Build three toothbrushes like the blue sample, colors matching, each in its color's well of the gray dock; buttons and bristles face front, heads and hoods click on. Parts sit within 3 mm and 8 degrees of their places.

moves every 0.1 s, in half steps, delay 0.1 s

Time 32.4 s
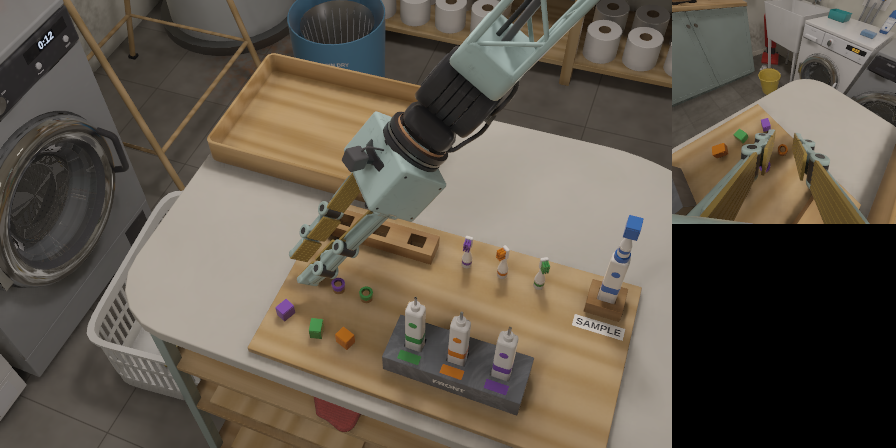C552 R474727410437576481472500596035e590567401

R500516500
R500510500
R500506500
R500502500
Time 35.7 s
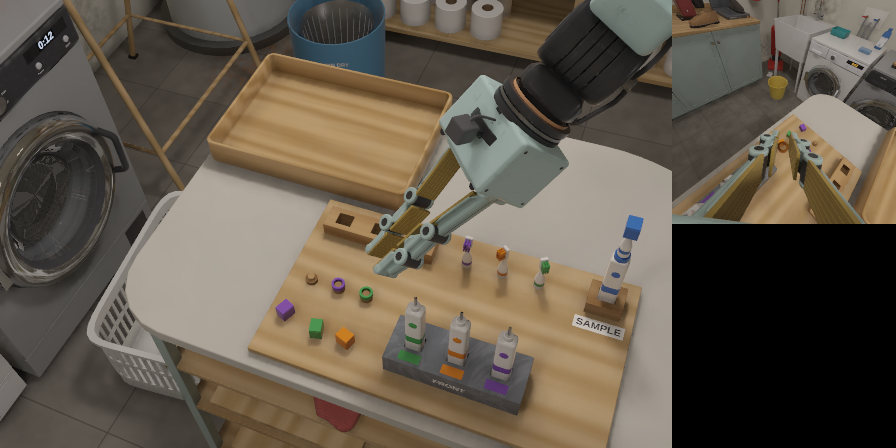C552 R507691384436575482473499596019e624530380

R574478443
R567488445
R553506455
R541522466
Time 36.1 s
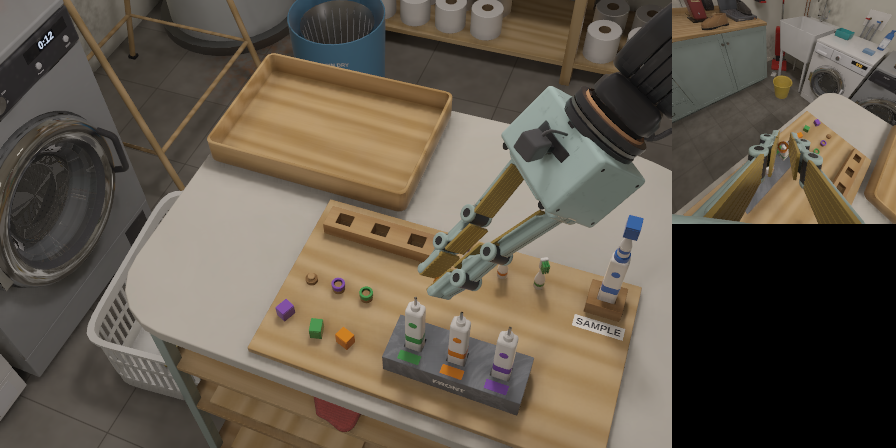C552 R521688373436575482472499596019e634523373

R523538480
R511544491
R502538499
R502526501
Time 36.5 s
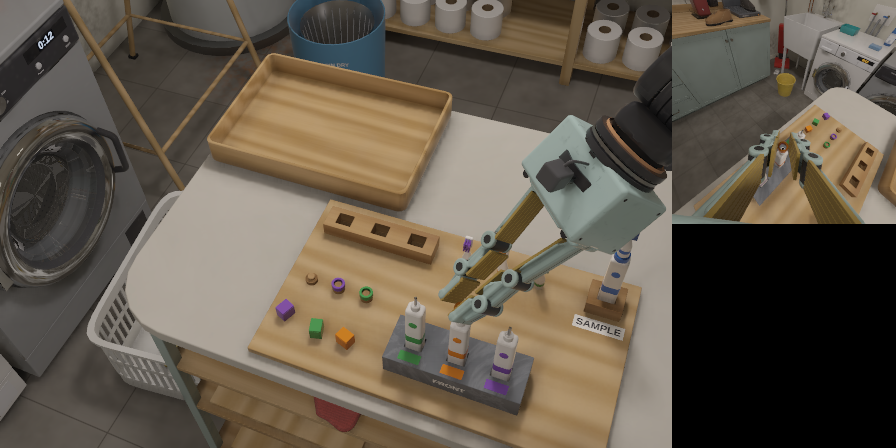C552 R524696370437575481472500596019e628526374

R500512500
hold
hold
hold
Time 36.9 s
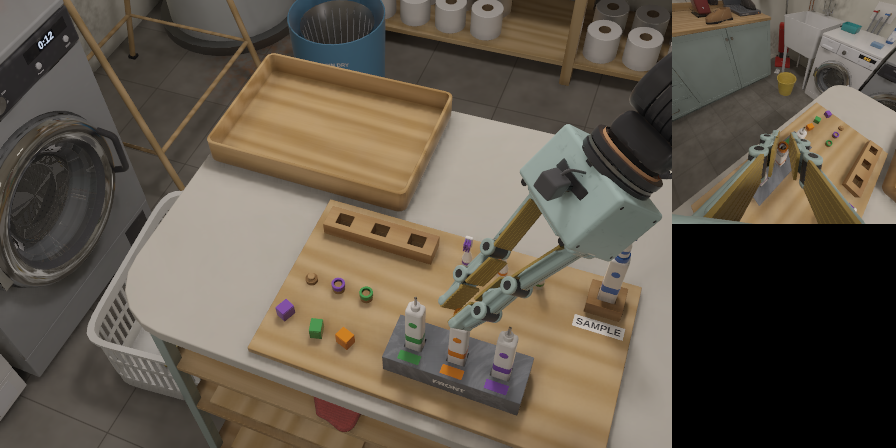C552 R524698370437576481472500596019e627527374

R500502500
hold
R502504501
R502508501
R500510500
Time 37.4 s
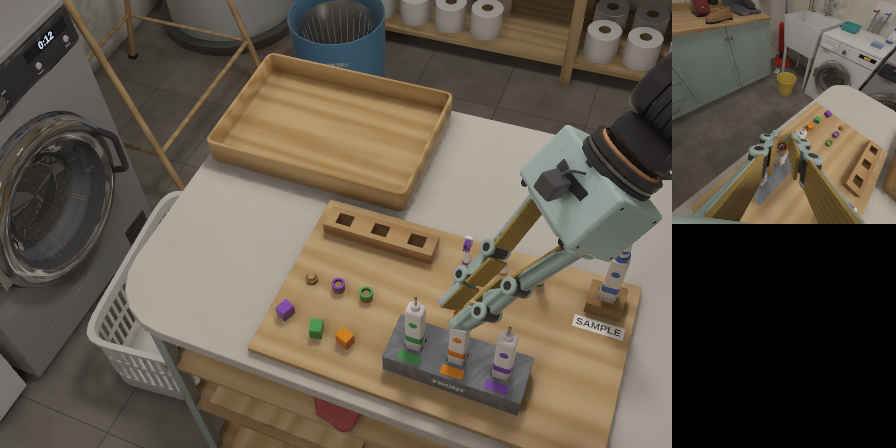C552 R525698370437576481472500596019e626528374

R500510500
R500508500
R500508500
R500506500
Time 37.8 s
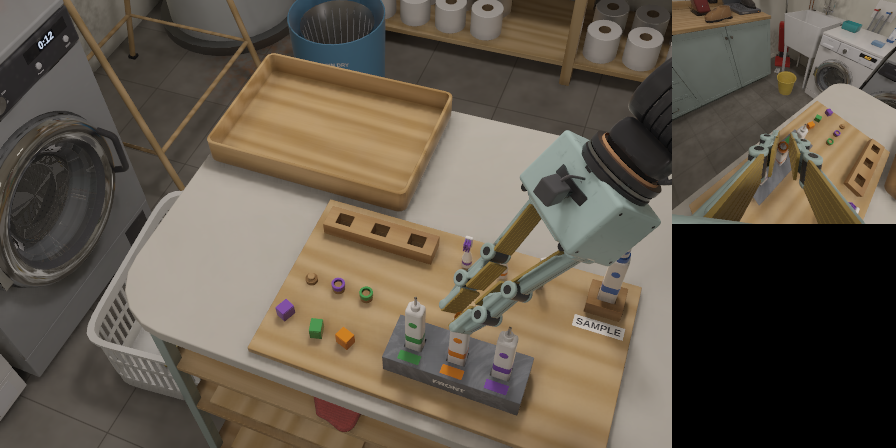C552 R525701370437576481472500596019e624529375

hold
hold
R498500499502500501512
hold
